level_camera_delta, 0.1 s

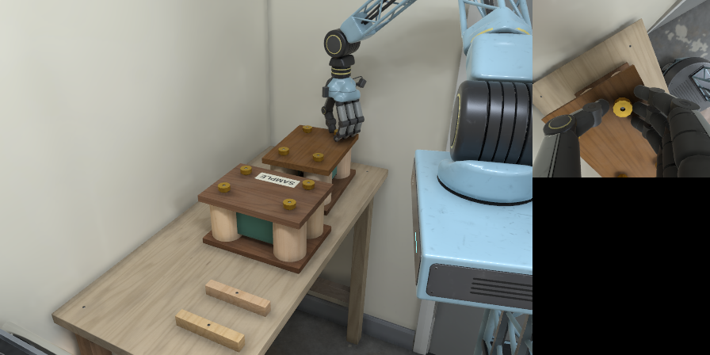R 217 580 1417, 1 100 0, 51 -1 -86, 39, tips 0 -33 176, 30 29 178, 0 30 178, -30 30 178. Base. Camera 754, -1 47 88, 100 3 0

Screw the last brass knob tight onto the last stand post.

R500500499500504500486t500507500i500496500m500491500r500495500 B500500500
